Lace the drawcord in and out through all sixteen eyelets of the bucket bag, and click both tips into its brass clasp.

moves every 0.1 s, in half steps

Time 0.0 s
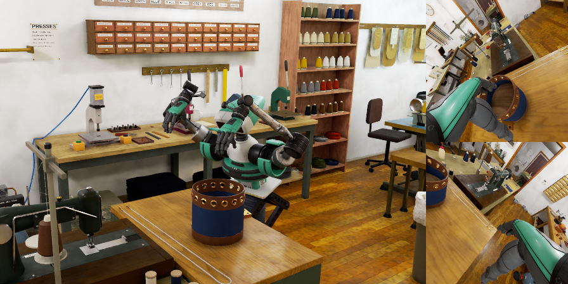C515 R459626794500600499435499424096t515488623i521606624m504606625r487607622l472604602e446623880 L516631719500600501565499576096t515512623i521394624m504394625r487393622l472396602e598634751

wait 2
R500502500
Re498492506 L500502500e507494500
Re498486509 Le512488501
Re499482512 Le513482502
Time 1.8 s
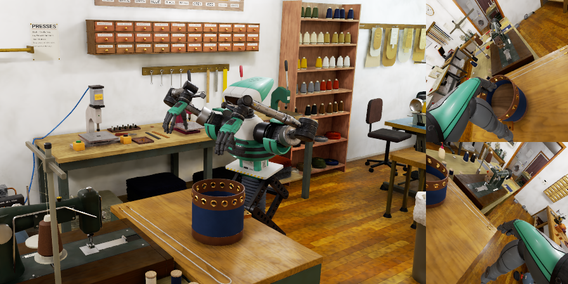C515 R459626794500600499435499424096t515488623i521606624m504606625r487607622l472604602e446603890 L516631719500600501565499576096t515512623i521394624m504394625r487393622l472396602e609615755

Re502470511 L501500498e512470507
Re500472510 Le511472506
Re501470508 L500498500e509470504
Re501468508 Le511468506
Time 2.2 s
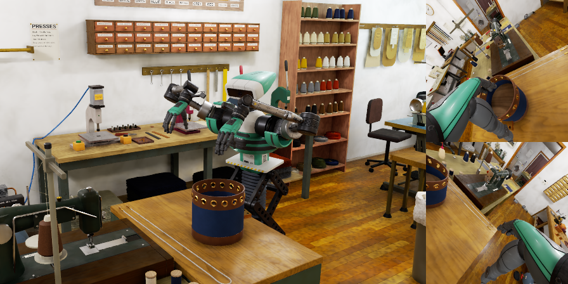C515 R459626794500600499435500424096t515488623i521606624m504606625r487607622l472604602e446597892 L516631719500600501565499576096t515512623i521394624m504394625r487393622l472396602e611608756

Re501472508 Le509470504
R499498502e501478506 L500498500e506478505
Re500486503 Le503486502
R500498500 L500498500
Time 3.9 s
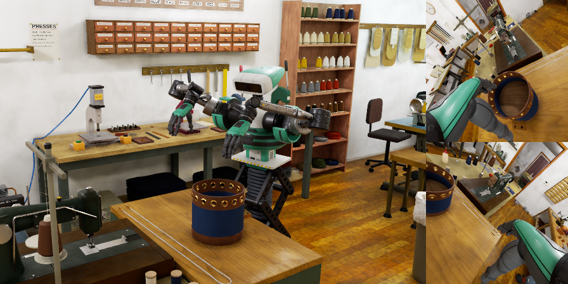C515 R468626778500600499435499424096t515488623i521606624m504606625r487607622l472604602e455591877 L525631703500600501565499576096t515512623i521394624m504394625r487393622l472396602e622602742

B521556502
B522561502
B523564502
B524566501
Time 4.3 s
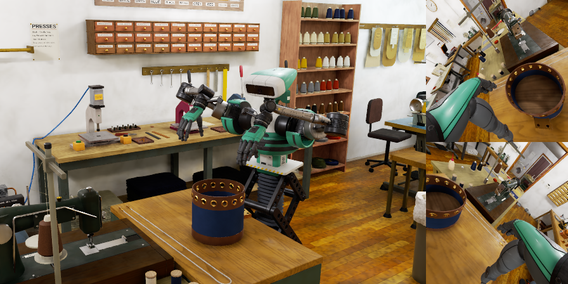C515 R481626754500600499435500424096t515488623i521606624m504606625r487607622l472604602e468591853 L539631679500600501564499577096t515512623i521394624m504394625r487393622l472396602e636602718

B525566501
B524565502
B523562502
B522559501
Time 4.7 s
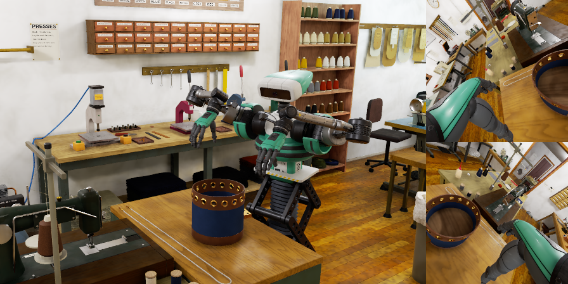C515 R497626727500600499436500423096t515488623i521606624m504606625r487607622l472604602e482591827 L555631653500600501564499577096t515512623i521394624m504394625r487393622l472396602e651602693

B520554501
B518548501
B515541501
B513534501
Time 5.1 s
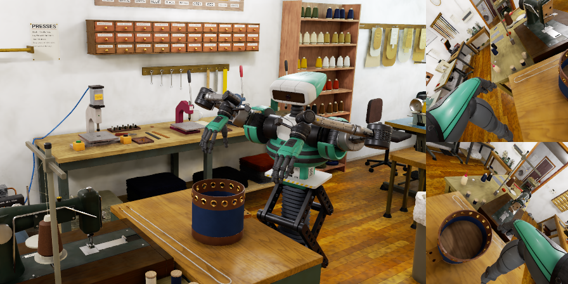C515 R507626709500600500436500423096t515488623i521606624m504606625r487607622l472604602e493591807 L566631635500600501564499577096t515512623i521394624m504394625r487393622l472396602e662602674

B509525501
B506516501
B503507500
hold
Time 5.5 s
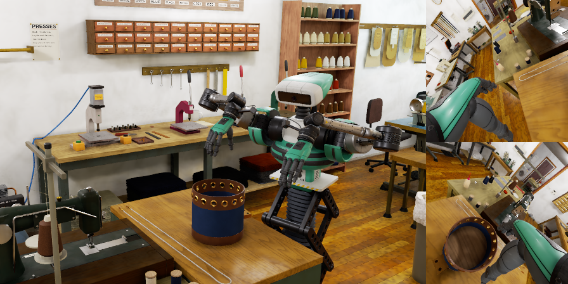C515 R513626700500600500436500423096t515488623i521606624m504606625r487607622l472604602e497591800 L571631626500600501564499577096t515512623i521394624m504394625r487393622l472396602e666602666

hold
hold
hold
hold
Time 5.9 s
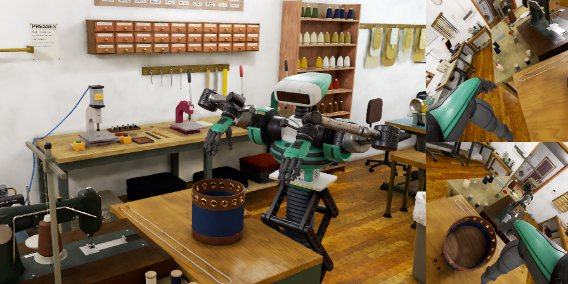C515 R512626701500600499436499423096t515488623i521606624m504606625r487607622l472604602e497591800 L570631627500600501564499577096t515512623i521394624m504394625r487393622l472396602e666602667

hold
hold
hold
hold
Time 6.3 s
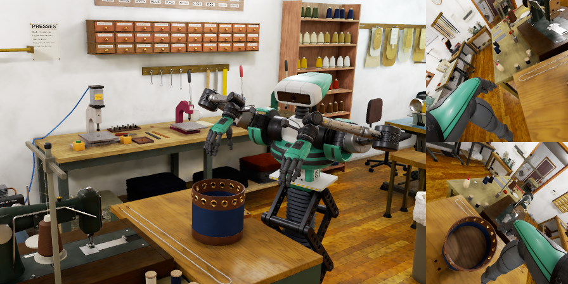C515 R512626701500600499436500423096t515488623i521606624m504606625r487607622l472604602e497591800 L571631626500600501564499577096t515512623i521394624m504394625r487393622l472396602e666602667

hold
R503500500
R507502498499500494500
R518508493496502485500
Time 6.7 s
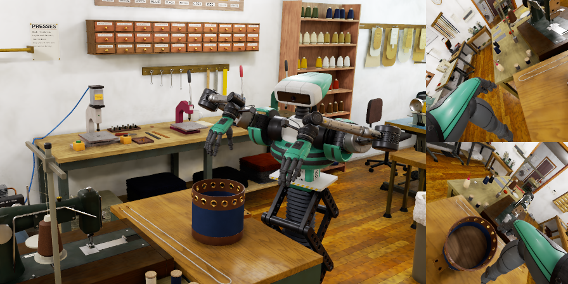C515 R512626701500600499436500423096t515488623i521606624m504606625r487607622l472604602e497591800 L571631626500600501564499577096t515512623i521394624m504394625r487393622l472396602e666602667

R530514487494502475500
R546518482492504464500
R559516479491508453500
R571514476489510442500
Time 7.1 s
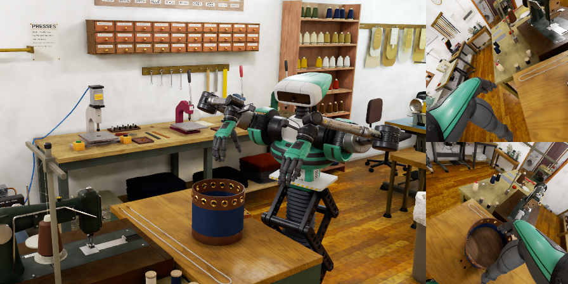C515 R523629697526596493435513425096t515488623i521606624m504606625r487607622l472604602e496595798 L571631626500600501564499577096t515512623i521394624m504394625r487393622l472396602e666602667

R582508474489514429500
R589496472491520416500
R587482471495526404500
R581464469500530394500
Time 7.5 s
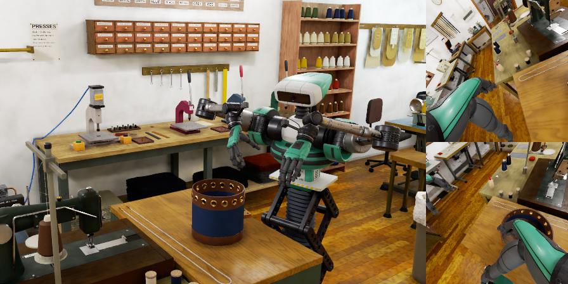C515 R540629691568571483440540430096t515488623i521606624m504606625r487607622l472604602e493603796 L571631626500600501564499577096t515512623i521394624m504394625r487393622l472396602e666602667

R565446467505536384500
R543430463514540372500
R510422460523542364500
R474420458529544356500
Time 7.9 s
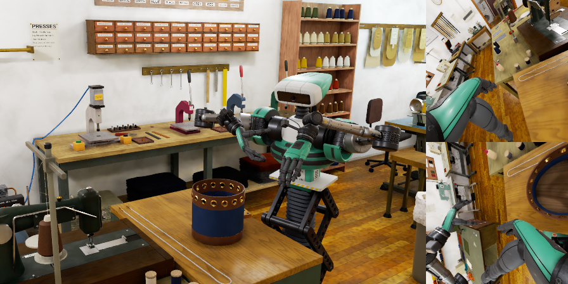C515 R553611682590488458488585449096t515488623i521606624m504606625r487607622l472604602e491615795 L571631626500600501564499577096t515512623i521394624m504394625r487393622l472396602e666602667

R439424458535544351500
R408430463539542349500
R386440469541538350500
R375454480541532350500
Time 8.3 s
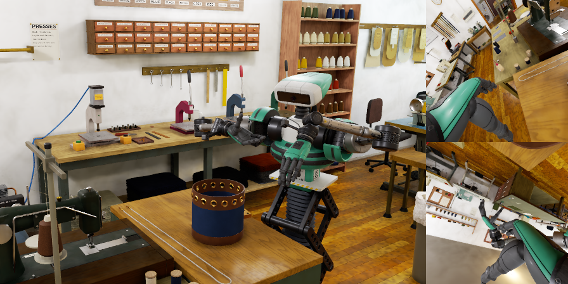C515 R536596673534438430558573464096t515488623i521606624m504606625r487607622l472604602e490626798 L571631626500600501564499577096t515512623i521394624m504394625r487393622l472396602e666602667

R370474489540528352500
R374500497540524352500
R384526505538522353500
R398550513537520355500
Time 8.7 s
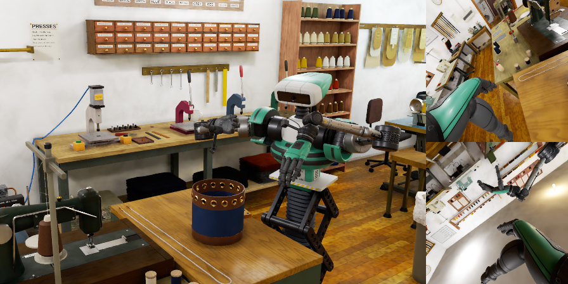C515 R504595671455476414589485457096t515488623i521606624m504606625r487607622l472604602e490631803 L571631626500600501564499577096t515512623i521394624m504394625r487393622l472396602e666602667

R414568520536520357500
R431584528536522359500
R440596542538528363500
R442604556541536370500
